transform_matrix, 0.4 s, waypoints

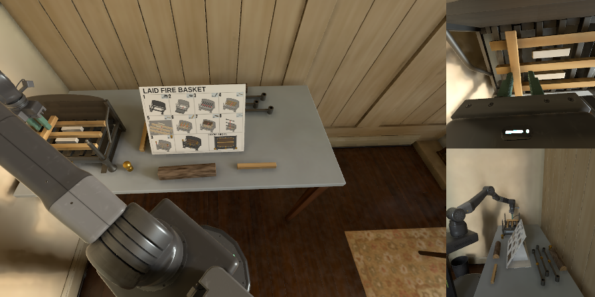R 784 -22 157, -1 2 -100, -77 -64 -1, 31. Base. Camera -122 -54 810, 34 -43 -83, -78 -62 0
matrix: 0.640 -0.768 -0.005 0.784 -0.768 -0.640 0.016 -0.022 -0.016 -0.006 -1.000 0.157; gripper: 0.031
base: 0.000 0.000 0.000

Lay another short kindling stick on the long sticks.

matrix: 0.640 -0.763 -0.094 0.699 -0.754 -0.646 0.118 -0.084 -0.151 -0.005 -0.989 0.194
